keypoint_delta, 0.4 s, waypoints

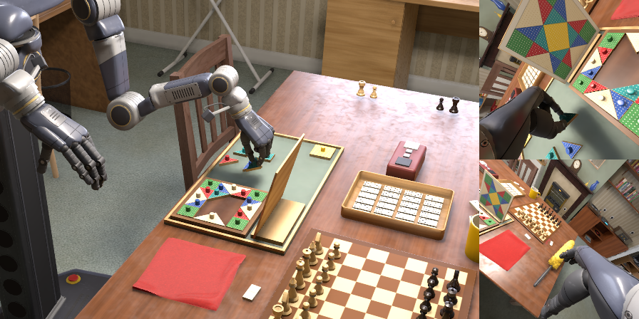R -294 662 1069, 0 100 0, 97 0 -25, 96, tips 15 -12 123, 21 106 124, 4 106 125, -13 107 122, -28 104 102. L 61 946 1608, 4 97 22, -79 -11 60, 0, tips 15 -36 125, 16 -59 126, 7 -44 68, -10 -41 60, -22 -40 55. Base. Camera 1024, 1 51 86, 100 -2 0

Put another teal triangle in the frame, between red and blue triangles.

R500500500 L485499465500504479497501492t502494498i501505499m500500500r500500500l500500500 B500500500
